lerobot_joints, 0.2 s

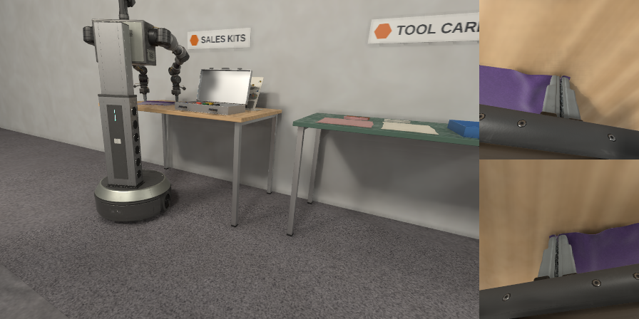R joints 82 6 -126 55 -52 9 57, 630 -158 814, 8 0 -100, -100 0 -8, 2. L joints 83 5 -128 55 -51 11 58, 631 157 814, 7 0 -100, 100 0 7, 2. Torso joints 805. Base. Camera -1816 -971 1007, 96 8 -28, 9 -100 4
{"right_j1.pos": 81.9, "right_j2.pos": 5.9, "right_j3.pos": -125.7, "right_j4.pos": 55.1, "right_j5.pos": -52.3, "right_j6.pos": 9.2, "right_j7.pos": 56.5, "right_grip.pos": 2, "left_j1.pos": 82.6, "left_j2.pos": 5.0, "left_j3.pos": -128.1, "left_j4.pos": 55.0, "left_j5.pos": -50.8, "left_j6.pos": 10.8, "left_j7.pos": 57.8, "left_grip.pos": 2, "t1.pos": 804.7, "forward.pos": 0.0, "left.pos": 0.0, "turn_left.pos": 0.0}

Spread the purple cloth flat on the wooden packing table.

{"right_j1.pos": 80.9, "right_j2.pos": 3.3, "right_j3.pos": -127.1, "right_j4.pos": 48.2, "right_j5.pos": -52.5, "right_j6.pos": 13.1, "right_j7.pos": 54.0, "right_grip.pos": 38, "left_j1.pos": 81.5, "left_j2.pos": 2.8, "left_j3.pos": -129.4, "left_j4.pos": 48.5, "left_j5.pos": -50.6, "left_j6.pos": 14.4, "left_j7.pos": 55.4, "left_grip.pos": 38, "t1.pos": 804.4, "forward.pos": 0.1, "left.pos": 0.0, "turn_left.pos": 0.0}
